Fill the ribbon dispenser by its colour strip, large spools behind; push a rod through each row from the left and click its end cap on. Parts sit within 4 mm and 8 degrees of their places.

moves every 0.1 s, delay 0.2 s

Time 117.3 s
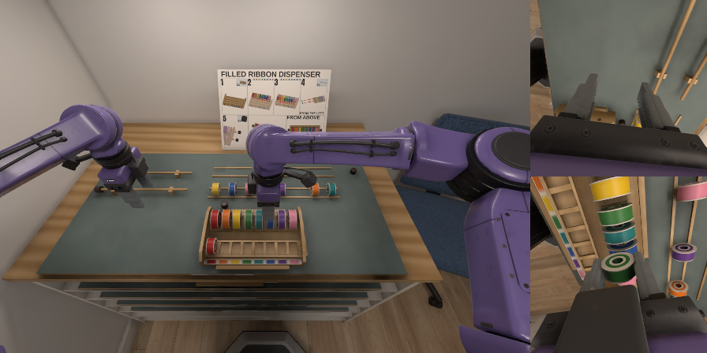C548 R499621325500600501502499600042e579555302 L418616336500600500501500600057e371567267

R482545476
R491542488500499501500e489522507
R497532496e496519505
R500523499e499517504
R500513500e499509502
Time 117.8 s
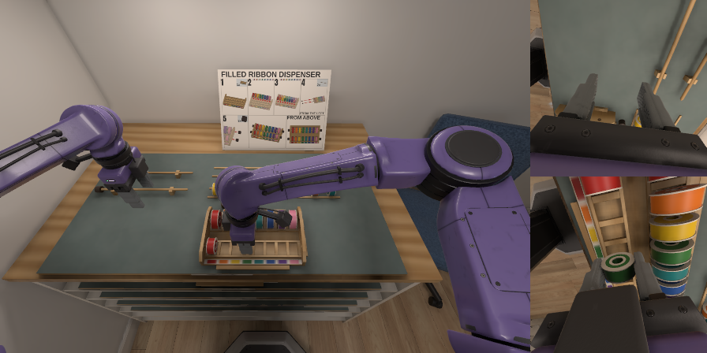C548 R487634310500600500502500600042e568557305 L419616336500600500501500600057e371567267

R500507500500500500500
hold
hold
hold
R500500500500500500512
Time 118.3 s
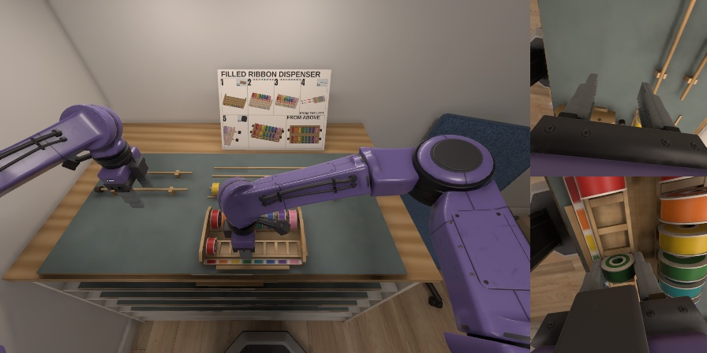C548 R487640310500600500501500600042e568561306 L419616336500600500501500600057e371567267

hold
hold
hold
R500489500
R501471500
R509457507e514478493
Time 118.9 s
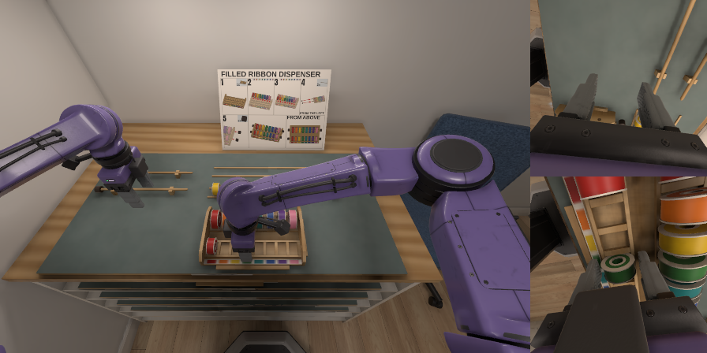C548 R487640310500600500501500600054e568561306 L419616336500600500501500600057e371567267

R524452518e528479490
R541462531500500500503e540489489
R556477541e549498487
R564490548e551507486
R568497550e550511484
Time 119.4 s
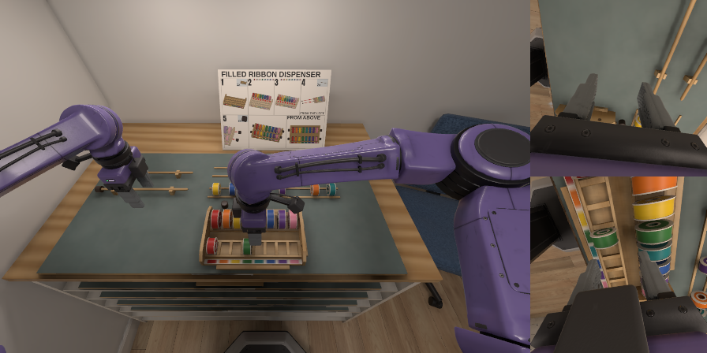C548 R495624316500600500501500600057e575555303 L419616336501600500501500600057e371567267

R569500551e544513484
R569501551e539514484
R569501551e532512485
R570501551e528514486
R570502552
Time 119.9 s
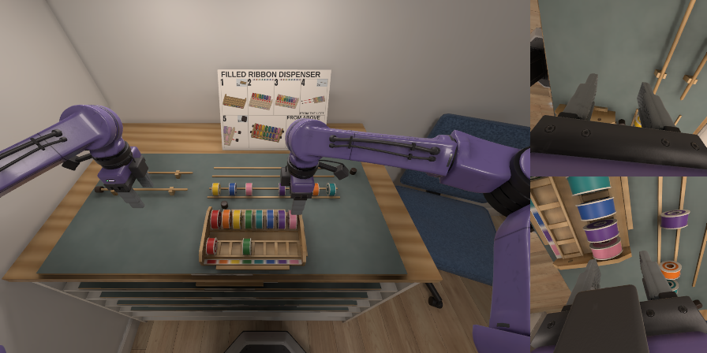C548 R523623337499600500501500600057e594559297 L418616336500600500501500600057e371567267

R569504551
R559512544
R543523531
R525526518e502515501
R512520509e501512501
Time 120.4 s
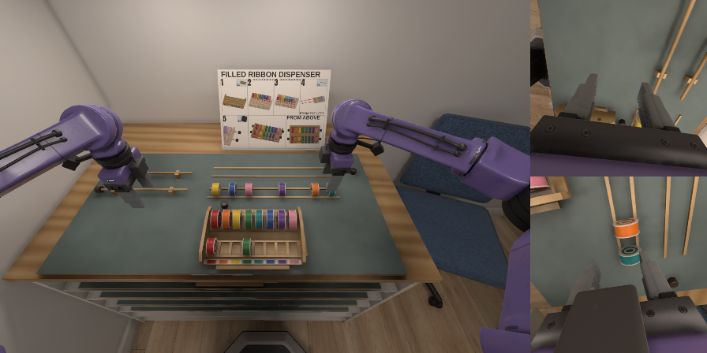C548 R549625356499600500501500600057e603564292 L418616336500600500501500600057e371567267

Re500506501
hold
hold
hold
R499512499
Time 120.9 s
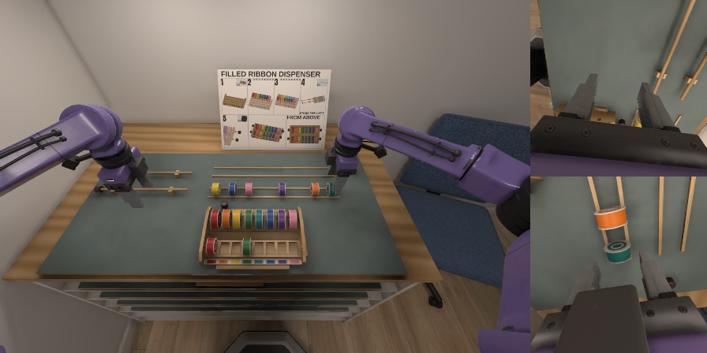C548 R554631359500600500501500600057e604567292 L419615336500600500501500600057e371567267

R499522499
R499528499
R500526500e499513502
R500520500e500512501
R500514500
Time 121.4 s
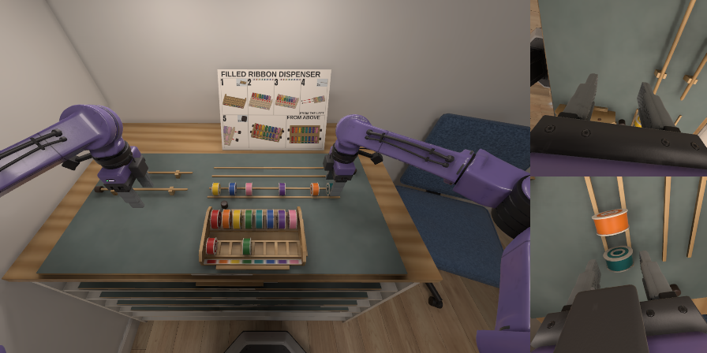C548 R554637359500600500501500600057e603569293 L419616336500600500501500600057e371567267

R500508500
hold
hold
hold
R500500499499500500460
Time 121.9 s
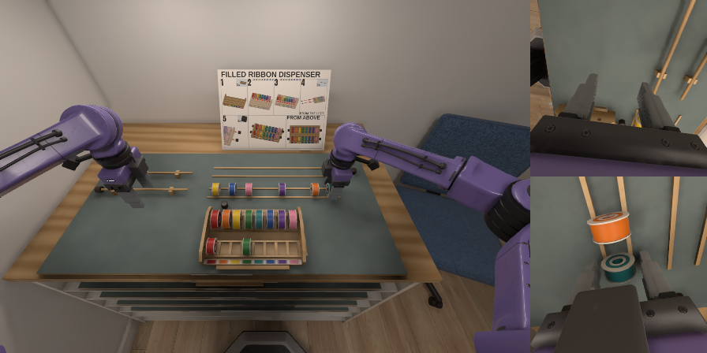C548 R554642359500600500501500600057e603573293 L418616336500600500501500600057e371567267

R500500499499500500460
R500500500500500500460
R500499500500500500490
R500497500500500500490
R500484500500500500490
R500470500
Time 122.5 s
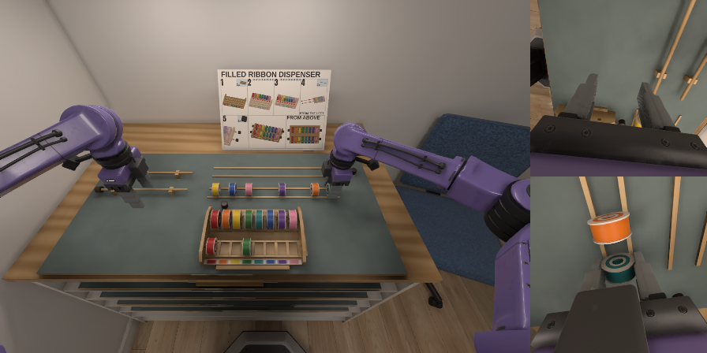C548 R554642359500600500501500600042e603573293 L418616336500600500501500600057e371567267

R500461500
R500463499
R500474500e500491499
hold
hold
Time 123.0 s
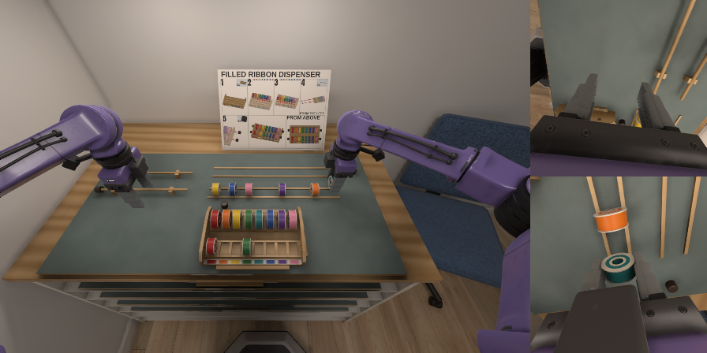C548 R554632359500600500501500600042e604568292 L418616336500600500501500600057e371567267

hold
hold
R490488491
R478478481
R462473469
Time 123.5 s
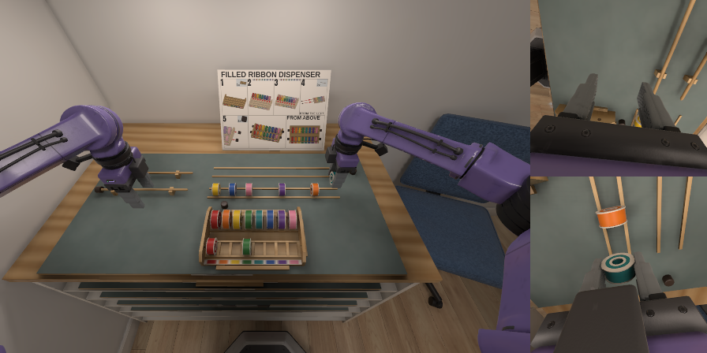C548 R554629359500600500501500600042e604567292 L418616336500600500501500600057e371567267

R451477461e492483502
R443485455e488486505
R440493453e482488509
R438497452e478487511
R438500452e473487513
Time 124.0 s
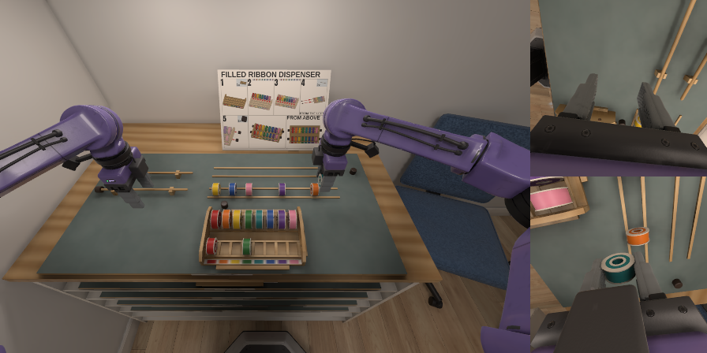C548 R539620348500600500501500600042e602561292 L419616336500600500501500600057e371567267

R437500452e468487514
R437501452e462488515
R438502451e459488514
R441507452e456492514
R454524456e463502513
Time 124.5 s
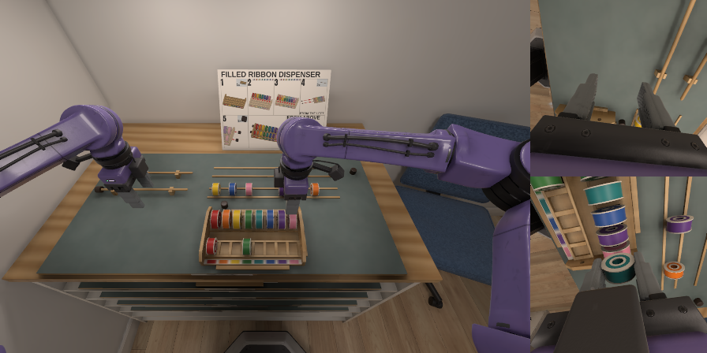C548 R513619329500600500501500600042e590555298 L418616336500600500501500600057e371567267

R468542462e473513512
R483549472e484520510
R493544483e491522508
R498533492
R499523496
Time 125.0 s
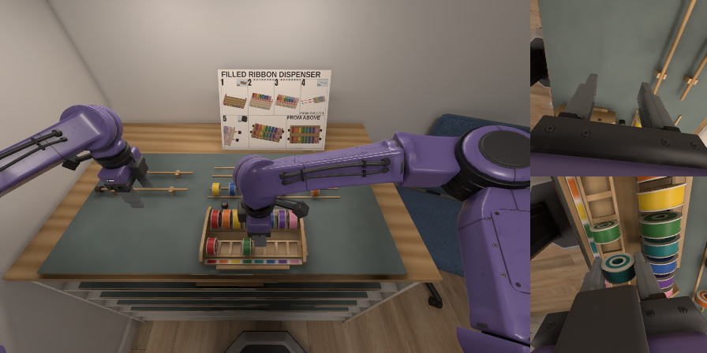C548 R496628313501600500501500600042e577556303 L419616336500600500501500600057e371567267

R500514498
R500507499
hold
hold
hold
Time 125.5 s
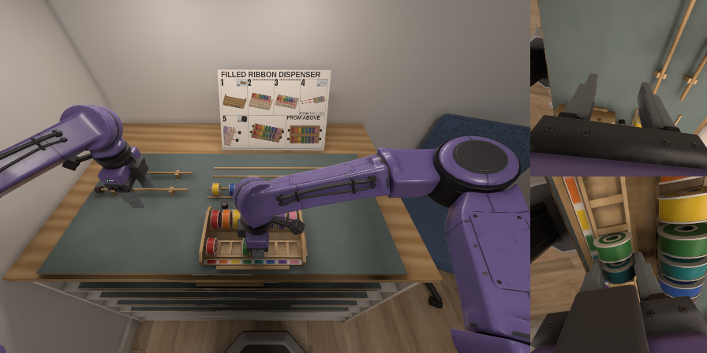C548 R495640310500600500501500600042e575561305 L419616336500600500501500600057e371567267

R500500500500500500512
hold
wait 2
R500497500
R500482500
R501465501e506481494
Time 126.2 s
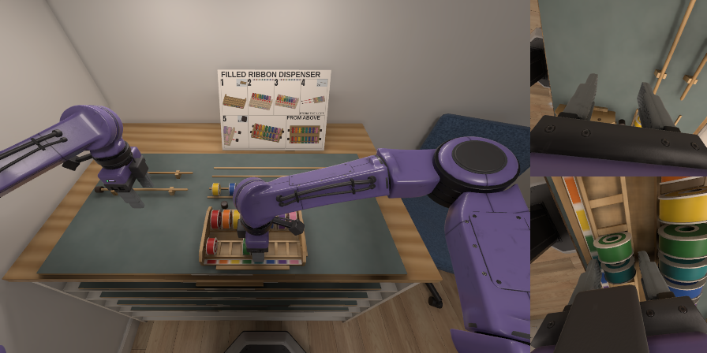C548 R495640310500600500501500600054e575561305 L418616336500600500501500600057e371567267

R507450508e512476491
R516447516500500500503e519477488
R528459531e527486488
R540476543e532499489
R547490552e533508490
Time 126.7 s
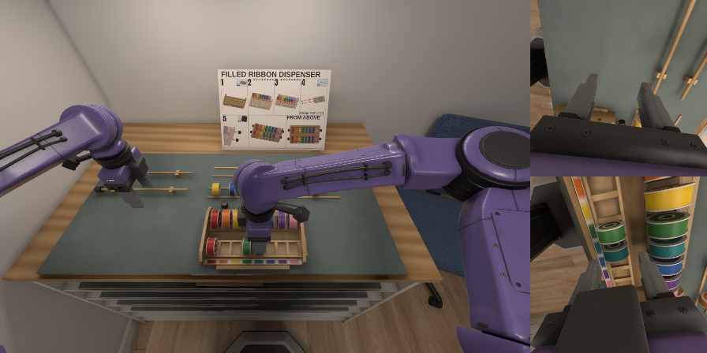C548 R497626312500600500501500600058e578555302 L419616336501600500501500600057e371567267

R551498556e531512491
R552500556e526513492
R552500556e522513493
R552500556e518513494
R551502556e513513496
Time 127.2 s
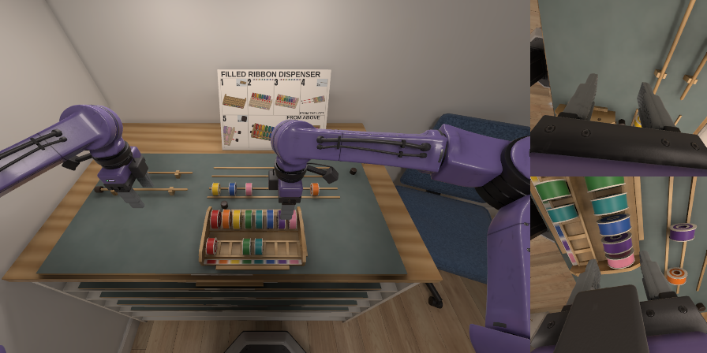C548 R514620332499600499501501600057e591556298 L418616336500600500501500600057e371567267

R550508554e508514499
R546516550e503516502
R534526536e501517503
R520531522e500517503
R508525509e500513502
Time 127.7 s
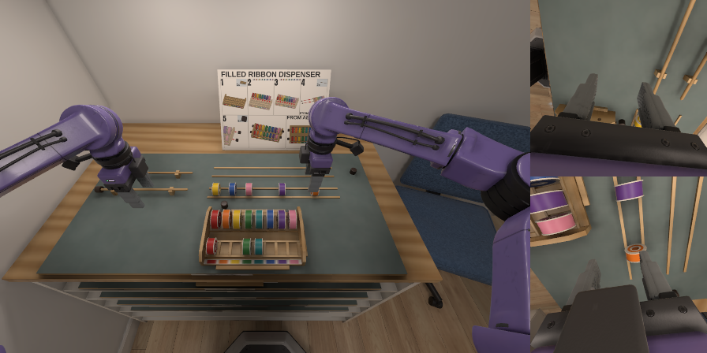C548 R535622354499600499501501600057e596562296 L418616336500600500501500600057e371567267

Re500507501
R500505501
hold
hold
hold
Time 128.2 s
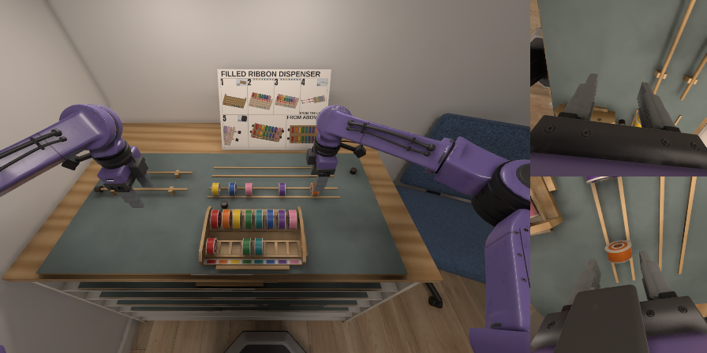C548 R540630359500600500501500600057e596567297 L419615336500600500501500600057e371567267

R500512500
R500523500
R500529500
R500526500e499513502
R500520500e500512501
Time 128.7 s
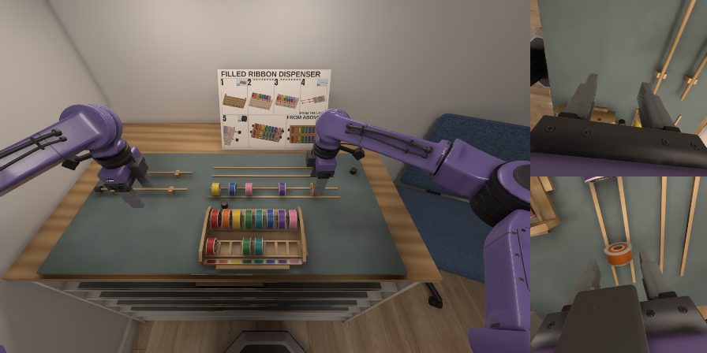C548 R540634359500600500501500600057e596568298 L419615336500600500501500600057e371567267

R500514499
R500508500
hold
hold
hold
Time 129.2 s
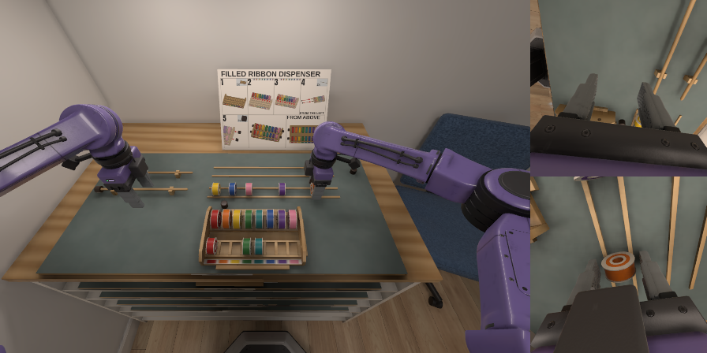C548 R540642359500600500501500600057e596572298 L418615336500600500501500600057e371567267

R500500500500500500460
R500499500500500500460
R500499500500500500460
R500500500500500500490
R500492499500500500490
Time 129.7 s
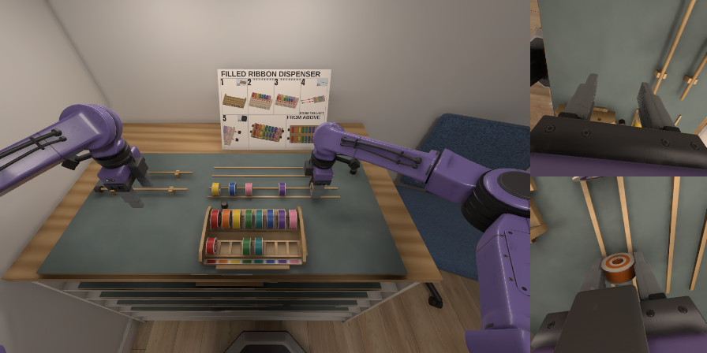C548 R540642359500600500501500600042e596572298 L418615336500600500501500600057e371567267

R500477499500500500490
R500464500
R500461500e501484498
R500468500
R500481500
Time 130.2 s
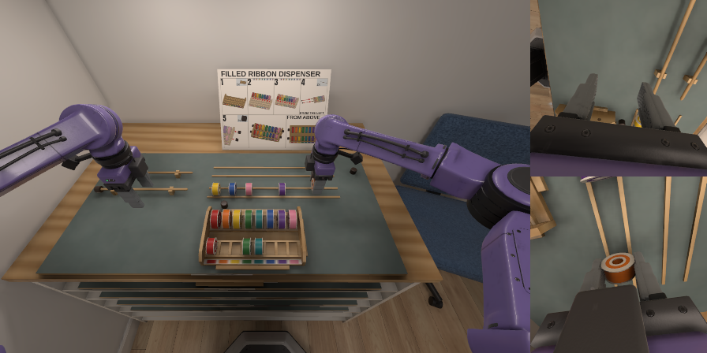C548 R540635359500600500501500600042e596569298 L418615336500600500501500600057e371567267

R501492500
hold
hold
hold
R495485496
R486472491
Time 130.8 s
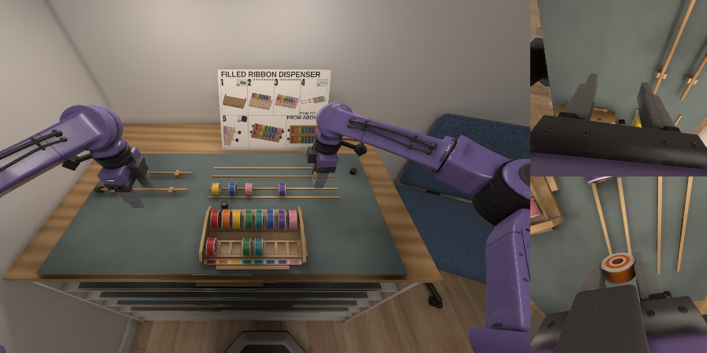C548 R540628359500600500501500600042e596566297 L418616336500600500501500600057e371567267

R469470480
R453479469e484483505
R442490462e479488508
R438496459e475489509
R436499458500500500500e470490510
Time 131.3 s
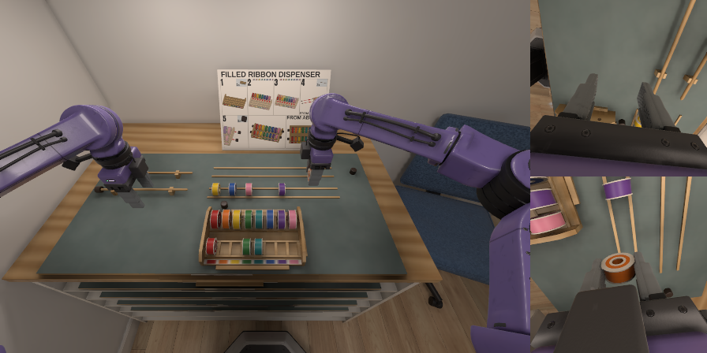C548 R534621356500600500502500600042e594561297 L418616336500600500501500600057e371567267

R436500457e466489510
R436500457e462491510
R436500457e458490509
R436500457e454492508
R436501457e451493506
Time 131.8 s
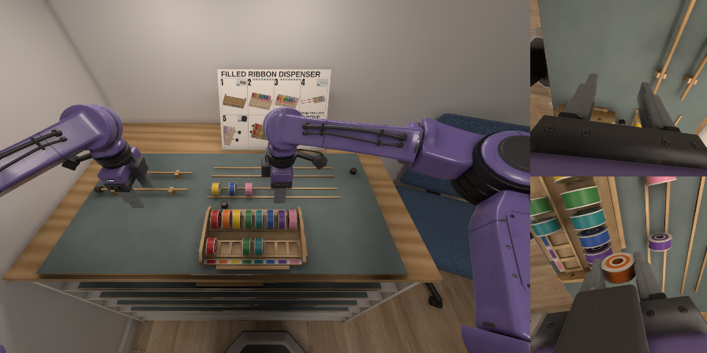C548 R506619338500600500502500600042e581556302 L418616336500600500501500600057e371567267

R437503457e448493503
R440508457e449497501
R453525460e458507502
R468542465e469518504
R484548475e482523505
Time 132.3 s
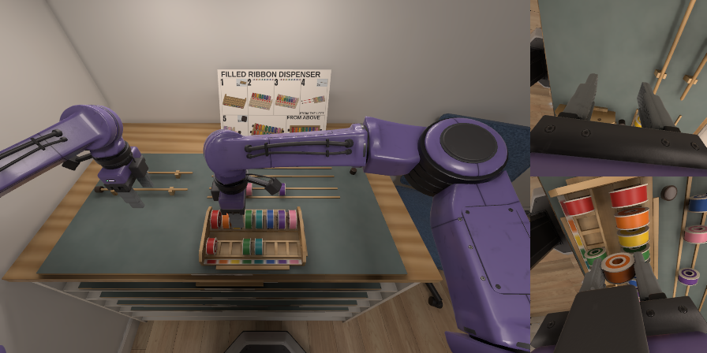C548 R480620321501600500501500600042e561553304 L419616336500600500501500600057e371567267

R494544485
R499533493
R500523497
R500513498
R500506499
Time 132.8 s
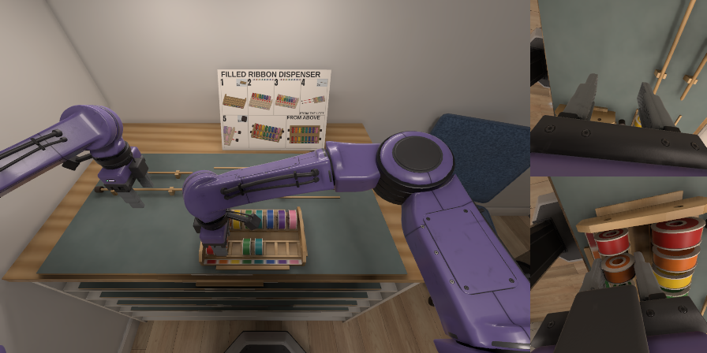C548 R471635311500600500501500600042e552560306 L419616336500600500501500600057e371567267

hold
hold
R500500500500500500512
hold
hold
